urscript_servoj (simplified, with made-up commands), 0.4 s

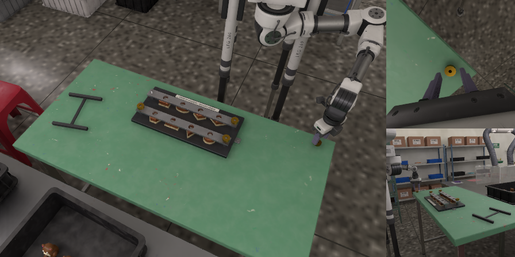R joints -104 97 98 127 -91 -80 116, 529 254 40, 0 0 -100, -67 74 0, 43. Torso joints 613. Base. Camera 1264 -103 1023, -57 -11 -81, -19 98 0
servoj([-1.8103, 1.6880, 1.7164, 2.2097, -1.5810, -1.3887, 2.0212])
rq_move(155)
set_torso([0.613])
set_base([0.000, 0.000, 0.0000])

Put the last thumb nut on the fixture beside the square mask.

servoj([-1.8038, 1.6753, 1.7358, 2.2057, -1.5586, -1.3801, 2.0187])
